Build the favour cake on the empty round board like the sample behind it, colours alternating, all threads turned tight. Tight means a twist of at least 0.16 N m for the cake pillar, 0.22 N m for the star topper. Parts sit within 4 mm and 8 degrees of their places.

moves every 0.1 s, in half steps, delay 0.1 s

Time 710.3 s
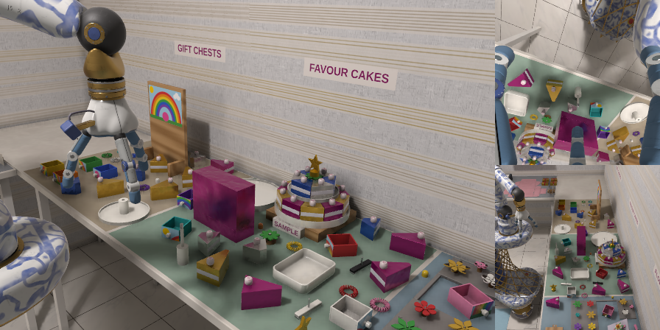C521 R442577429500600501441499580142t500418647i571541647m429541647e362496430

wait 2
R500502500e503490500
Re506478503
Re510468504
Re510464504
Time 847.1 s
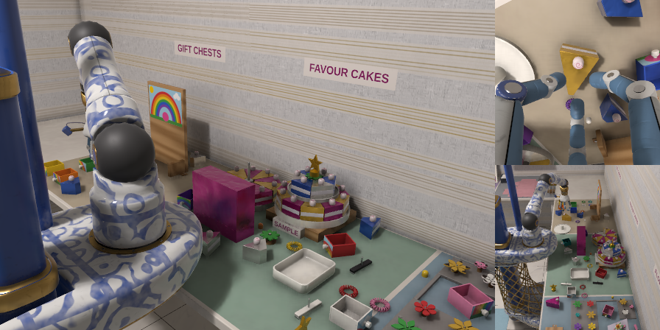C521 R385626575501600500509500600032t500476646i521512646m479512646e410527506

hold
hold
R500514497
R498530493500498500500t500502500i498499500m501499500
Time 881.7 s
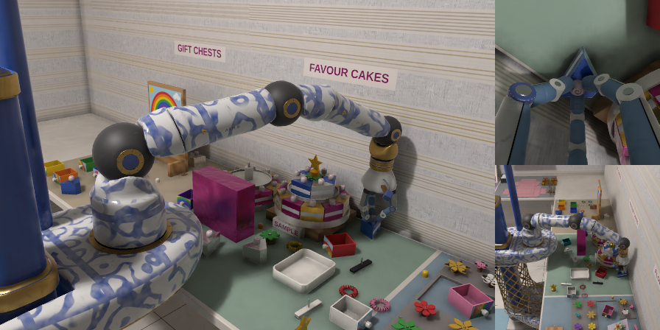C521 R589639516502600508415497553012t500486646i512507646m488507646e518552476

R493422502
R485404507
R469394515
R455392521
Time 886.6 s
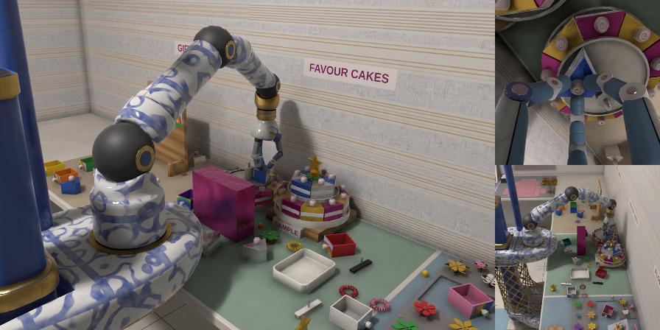C521 R515623570499600501402499518019t500482646i516509646m485508646e481528504

R500496500t500498501m498501501
R497478497i501501501m498501501
R490458490t500497501i503502501m496502501
R470448471t500497500m497502500
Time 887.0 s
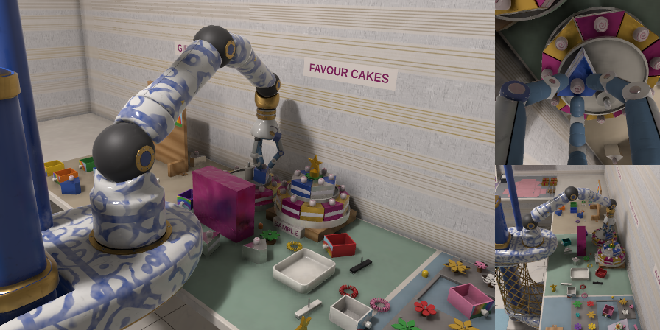C521 R515622570499600501402499518025t500479647i518510646m482510646e481527503

R448448447
R432452432
R425456425
R428464428
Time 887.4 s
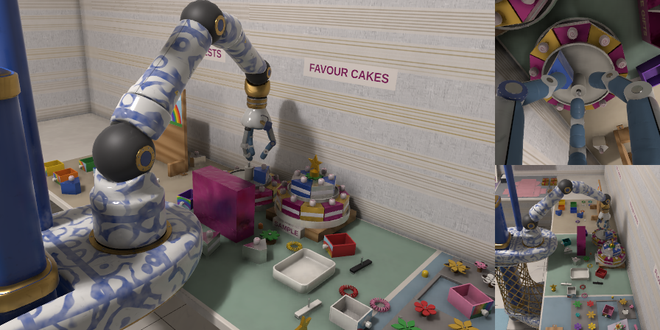C521 R504610559499600502402499518031t500476647i520512647m479512646e472508491

R435472435
R449484452
R465494467
R483500483
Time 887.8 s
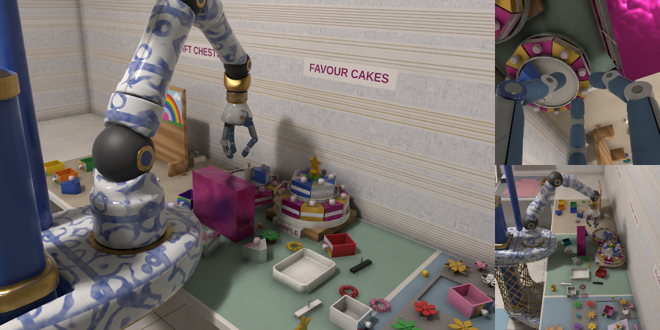C521 R492605548499600502402499518032t500476647i520512647m479512646e466500483

hold
hold
hold
B500502500
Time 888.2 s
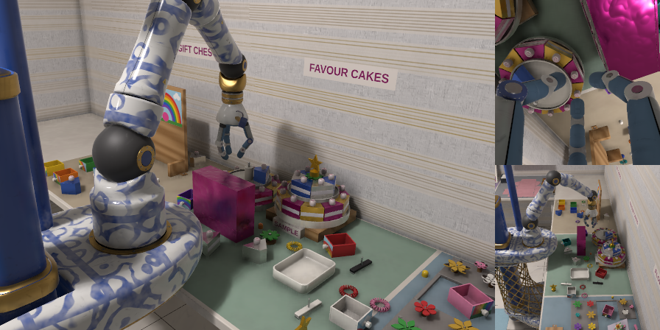C521 R490605546499600501402499518032t500476647i520512647m479512646e465498481

B500507500
B500514500
B500522500
B500529500
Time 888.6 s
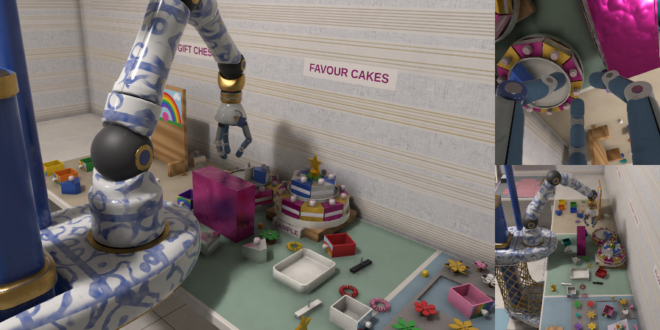C521 R488605548499600501402498518032t500476647i520512647m479512646e461499485

B500536500
B500541500
B500545500
B500549500
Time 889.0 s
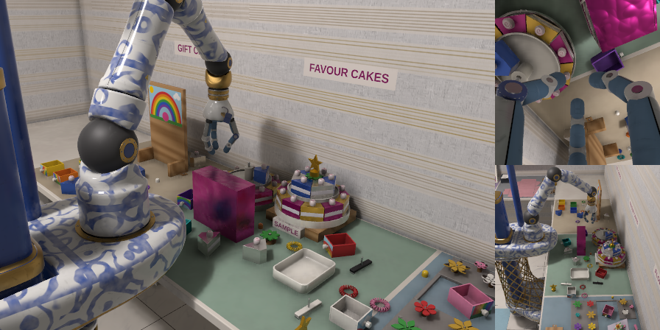C521 R478605558499600501402498518032t500476647i520512647m479512646e453499494

B501551500
B501552500
B500551500
B500549500
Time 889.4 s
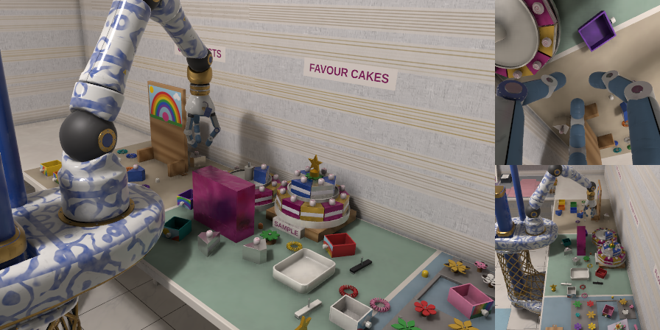C521 R462605575499600501402498518032t500476647i520512647m479512646e434499513

B500547499
B500542500
B500537500
B500531500
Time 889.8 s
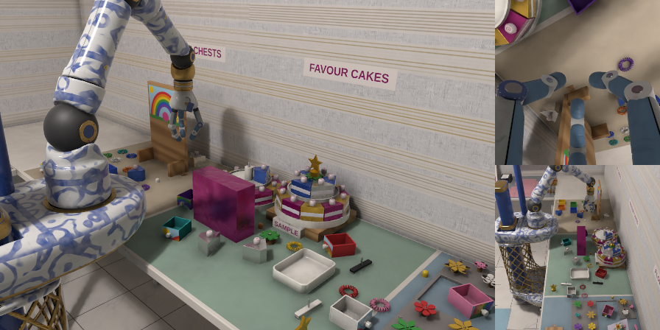C521 R450605587499600501402499518032t500476647i520512647m479512646e424499523

R501500499 B500525500
B500518500
B500509500
hold
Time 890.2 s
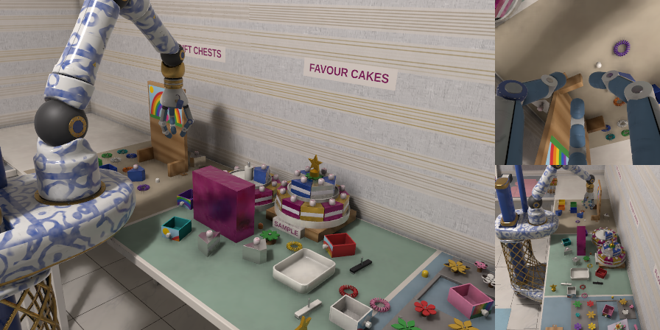C521 R442606595499600501402499518032t500476647i520512647m479512646e416499531

hold
hold
hold
hold
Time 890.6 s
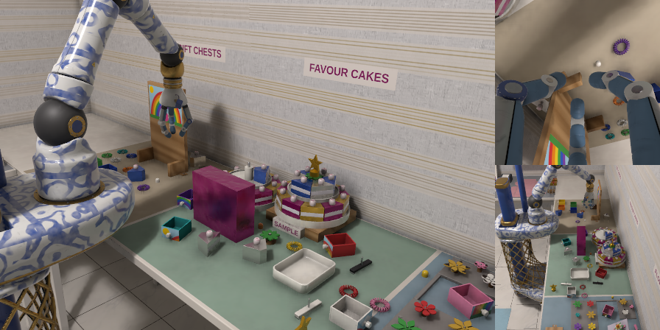C521 R442605595499600501402498518032t500476647i520512647m479512646e416499531

hold
R504490504501514501500
R511478508503528503500
R520466514503546506500
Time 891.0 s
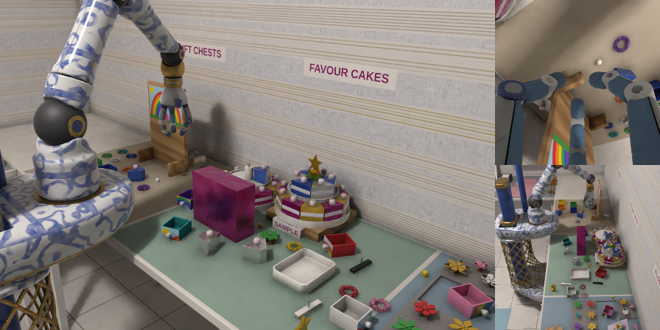C521 R443603596498600502404497528032t500476647i520512647m479512646e416498531

R524458518502558507500
R527450521503566508500
R527448521502568510500
R530448521502570510500
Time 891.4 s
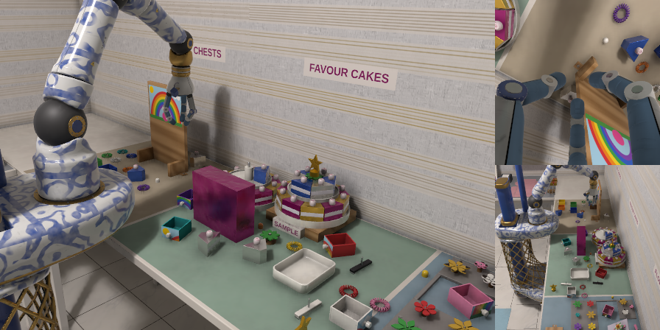C521 R447595600494600505422492562032t500476647i520512647m479512646e417498530

R529450522500570511500
R525450524500570511500
R522450526499570513500
R515452531499568513500
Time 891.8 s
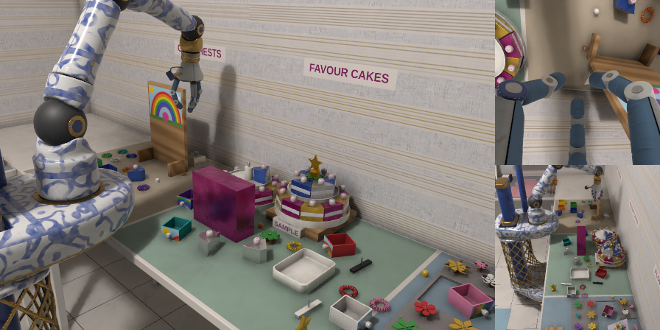C521 R453584605490599509463488592032t500476647i520512647m479512646e418499532

R511452532497570514500
R505454532496570516500
R504456534496568516500
R505462535496568516500
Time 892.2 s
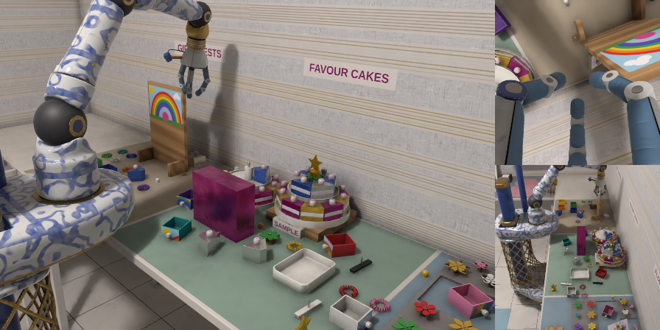C521 R455574611485598513514489598032t500476647i520512647m479512646e419502535

R504466537495568517500
R505478535495568517500
R504486537493570519500
R505492535493570519500
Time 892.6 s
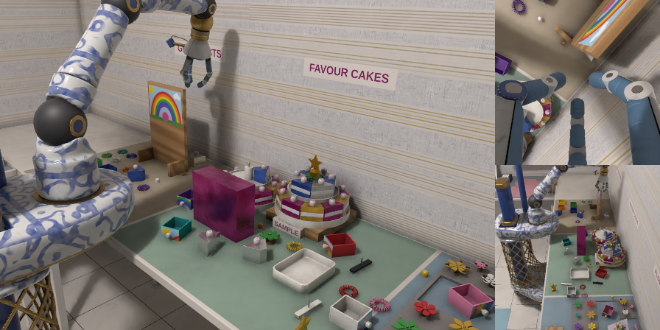C521 R455567620480596518565499576032t500476647i520512647m479512646e422508542

R504496537492568520500
R505500541492564520500
R507504548492560520500
R507518554495538511500
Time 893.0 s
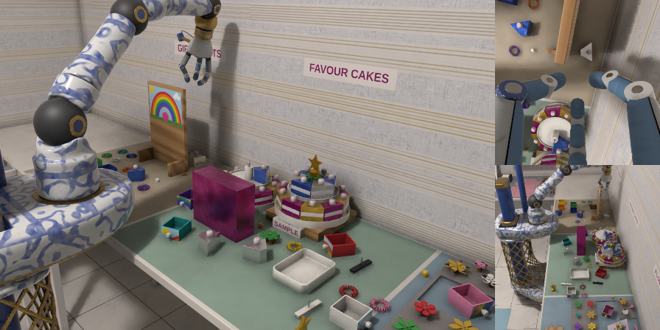C521 R456567628476595521589513543032t500476647i520512647m479512646e424514546

R507532559499516504500
R506544561
R505570549
R505598535
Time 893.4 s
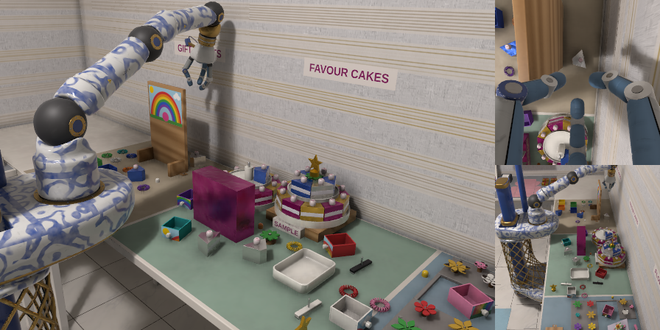C521 R457577640476594522593517532032t500476647i520512647m479512646e432536558

R500614523
R502620513
R502620507
R502620507
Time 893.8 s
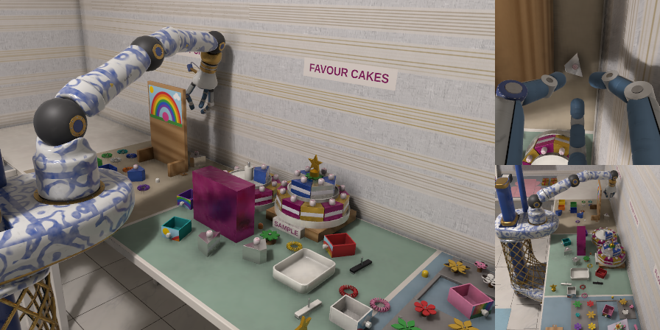C521 R457602644475594522593517532032t500476647i520512647m479512646e431539560

R502614507e495538517
R500602506
R500578503
R500552503
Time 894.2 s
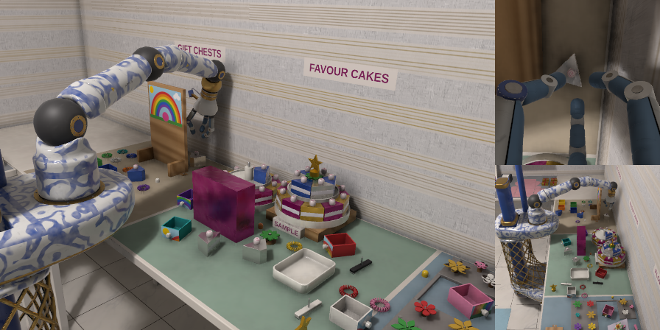C521 R457622645475594522593517532032t500476647i520512647m479512646e430546563

R501526501
hold
R501500499
hold
hold
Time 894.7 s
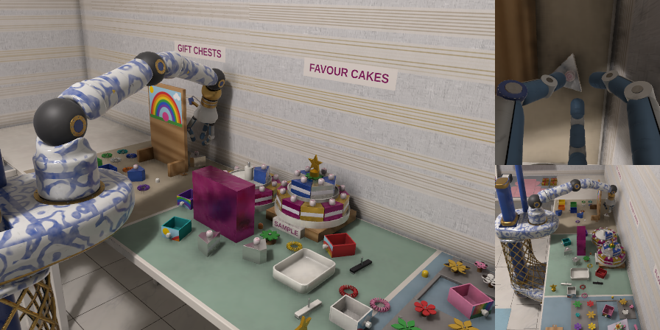C521 R458627645476594523593517532032t500476647i520512647m479512646e431549564

hold
R491514497
R483532495t500502500i499499499m502499500
R480544495499500501500t500503499i495497498m504498499
R484546496t500501500i499499500m501499500
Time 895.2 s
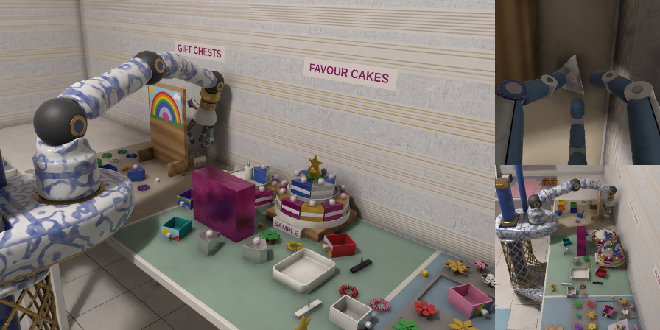C521 R455631645476594523593517532030t500477647i520512647m480511646e430549564

R493542499
R499534499t500502501i499499501m501499501
R500522500t500504500i496498500m504498500
R500514500t500505500i495497500
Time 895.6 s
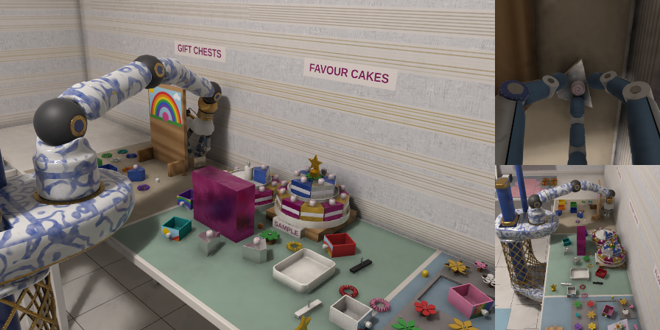C521 R454639644475594522593517531026t500478647i518511647m483510646e430552565

Rt500501499i499499499m498501501
Rt500504498i495497497m501500500
Rt500508497i490494495m504497499
R499504499t500510496i487493494m507496497
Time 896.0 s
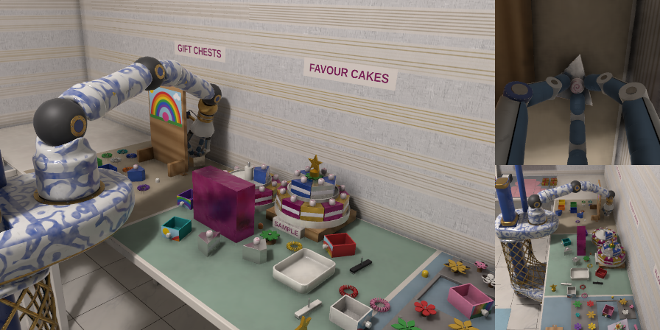C521 R454640644475594522593517531016t500482646i515508646m489506643e430553565

Ri489493494
hold
hold
R500480500
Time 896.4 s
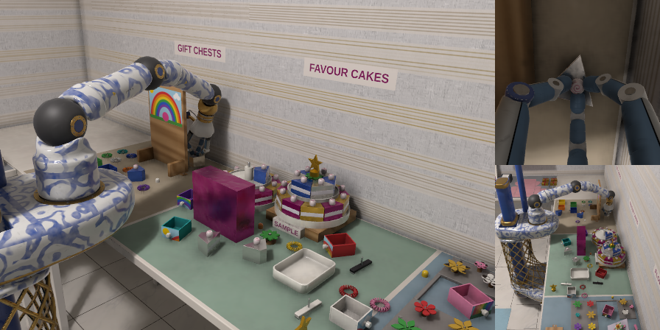C521 R454640644475594522593517531012t500484646i513508646m491505643e430553565

R500452500
R501416499t500507497i492493495m504498498
R503394497t500505498i494494497m502499499
R504380496
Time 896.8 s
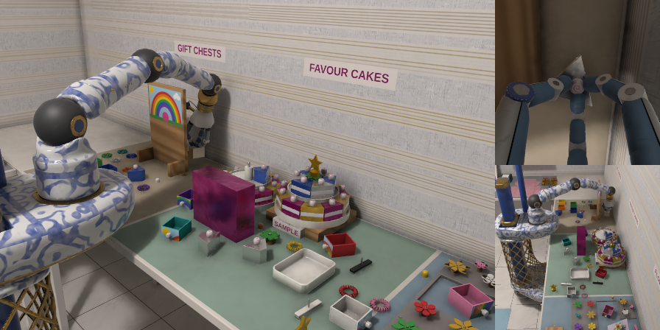C521 R454625644475594522593517531012t500484646i513508646m491505643e429544563

R503376494t500506497i493494496m504498498
R504374493500502500500t500507497i491493495m505497497
R506376494t500508496i490492494m507496496
R506376494
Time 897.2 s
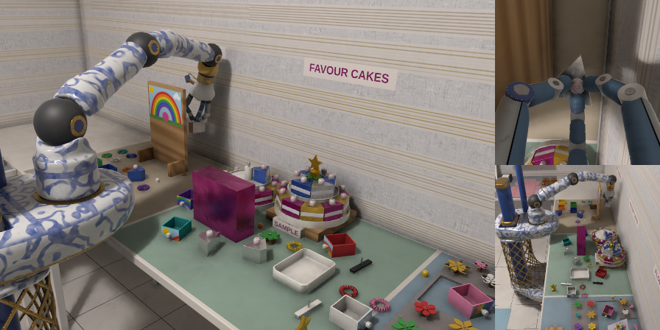C521 R455599643476594523594517531012t500484646i513508646m491505643e428534559

R510382490m506497497
R530400468497504500500
R553428442497508500500
R569474425497510500500
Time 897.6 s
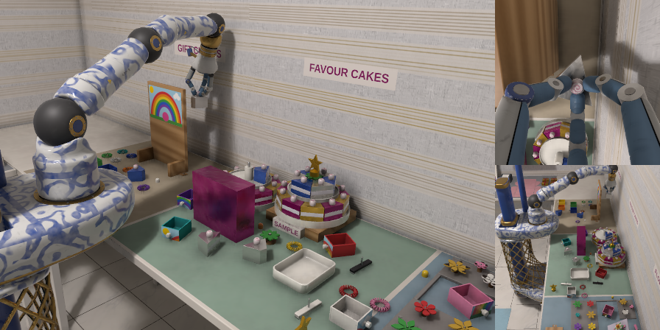C521 R460580639477595523594517529012t500484646i513508646m491505643e431533557

R575514416497512500500
R579542415497512500500t500505498i494494497m503499499e508456463
R579550415499512499500t500506498i493493496m504498498e511470469
R577554416497512497500t500507497i492492495m505497497
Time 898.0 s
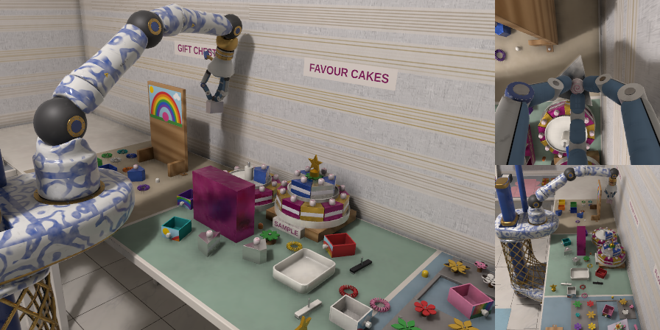C521 R478585620479595524597517519012t500484646i513508646m491506644e434520547

R575554416497510497500t500508496i490492494m506497496
R575552419497510497500
R576552418497512497500t500507497i492493495m504498498
R575552419499512499500t500505498i493493496m503499499
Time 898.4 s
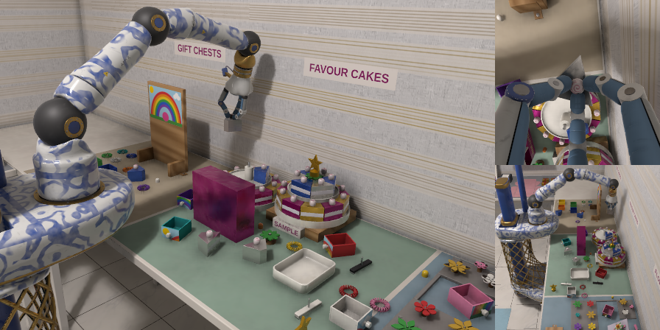C521 R492594604481595524598516512012t500484646i513508646m491505643e438519542

R576552418499512499500i494494496m502499499
R571550424499508499500
R561548434499506499500
R543540452
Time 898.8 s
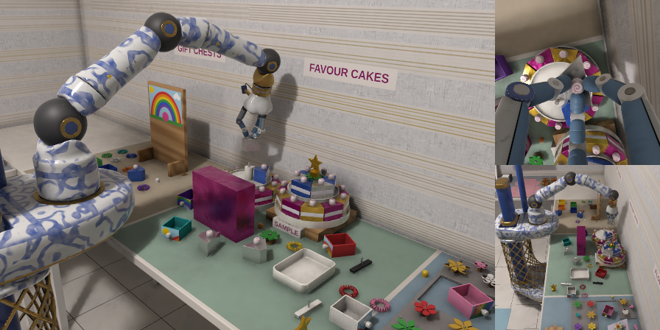C521 R509607586484596525599516505012t500484646i513508646m491506643e449524536

R528530471
R512516487
hold
hold
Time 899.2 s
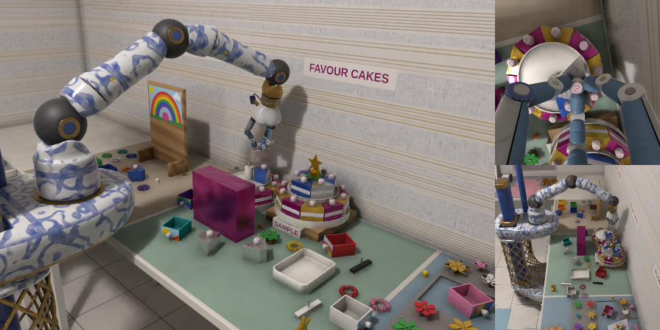C521 R512611582484596525599515504012t500484646i513508646m491506643e452526535

hold
hold
R501506499500496503500
R503512497502492504500
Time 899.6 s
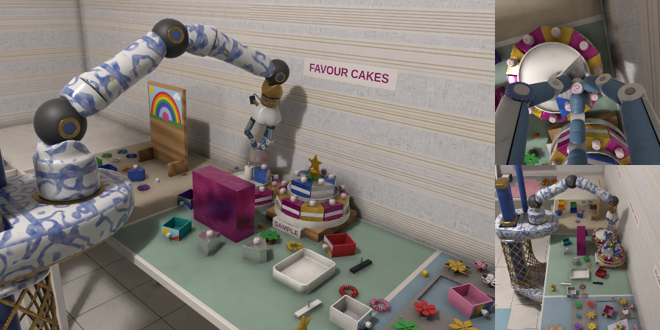C521 R512611582484596524599515504012t500484646i513508646m491506643e451526535

R503514497503494503500
R501514499
R499524499
R500534500
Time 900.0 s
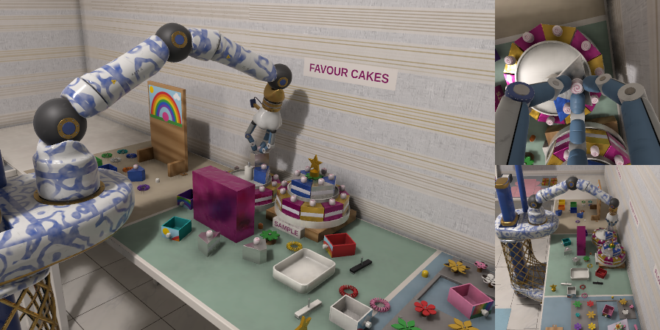C521 R512614582482595525598517508012t500484646i513508646m491506643e454528535

R500534500
R500528500
R500520497
R498512496
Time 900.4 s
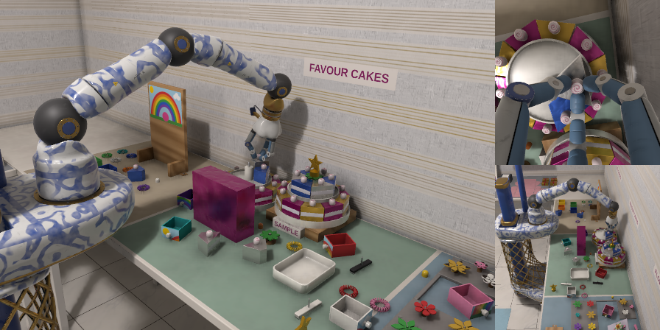C521 R512621582482595525598517508012t500484646i513508646m491506643e455531535

R498506496i495493497
R499506499
R501508499
R503508500t500504498i496495497
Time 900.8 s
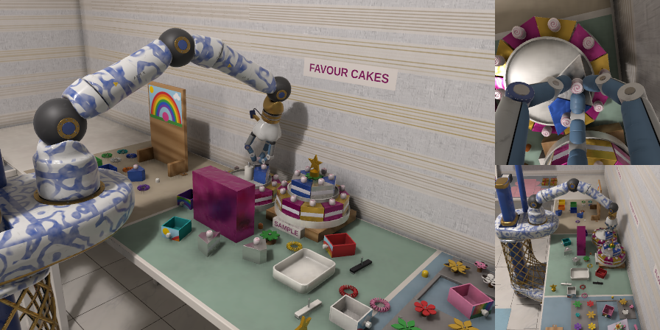C521 R512623581482595525598517508013t500484646i514508646m491506643e455532535

R503506500t500501499i498498499m501499499
Rt500499500i500501500m499500500
R500494500t500499500i501501500m498501500
R500488500t500499500i502501500
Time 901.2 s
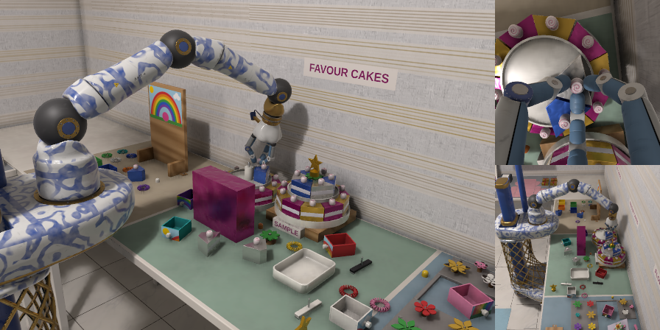C521 R513624581482595525598517508015t500482646i514509646m490506643e456532535

R500490500t500498500i502501500m498502500
Rt500497500i502501500m498502501
Ri503501500m496503502
Rm495503502
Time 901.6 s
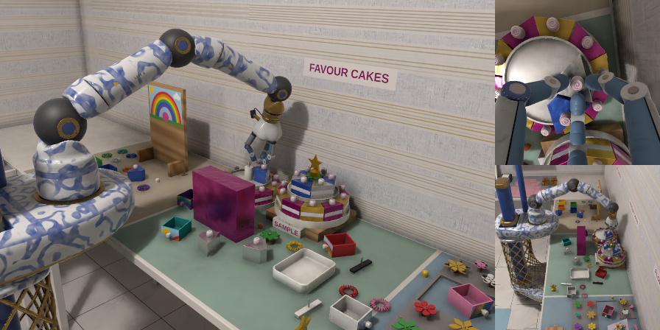C521 R513622581482595525598517508020t500480646i516510646m488508644e455532535

R500496500i502501500m495502502
R497478500t500499500m496502501
R490458502500498500500t500497500i503502500m495502501
R461450509497494497500
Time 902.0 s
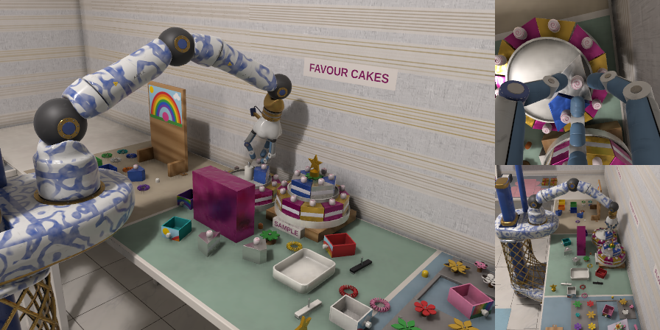C521 R513619582482595525598517508026t500478646i519511646m483510646e455531535

R425460520496490493500e434434517
R399480528494486492500
R389500526494482492500
R387512528493482490500
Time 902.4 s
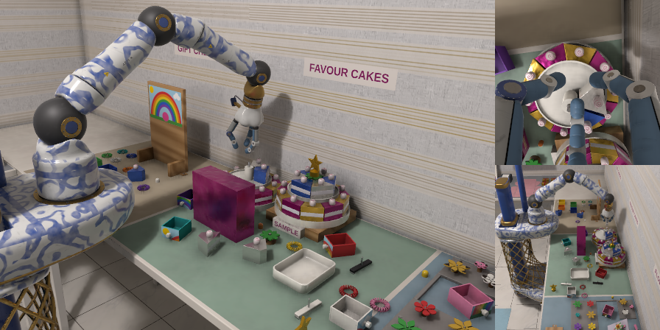C521 R496613586485597521598512515032t500476646i521512646m480512646e443519537

R383516529493482490500
R383516529493482490500
R385514528493482493500
R385514528493482493500
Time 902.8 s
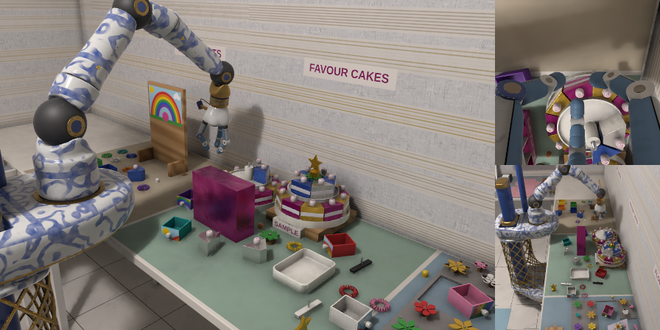C521 R472617591490598515596506528032t500476646i521512646m479512646e428510540

R386514529493482493500
R386516529493482493500
R386516529491482492500
R386514529491482492500
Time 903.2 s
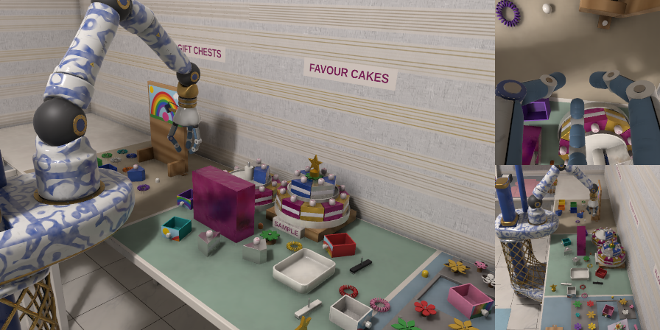C521 R448620597494599508592502540032t500476646i521512646m479512646e414506542

R386514529493484493500e430504518
R386516529493484496500e431510520
R387518528493484496500
R394518526494488494500
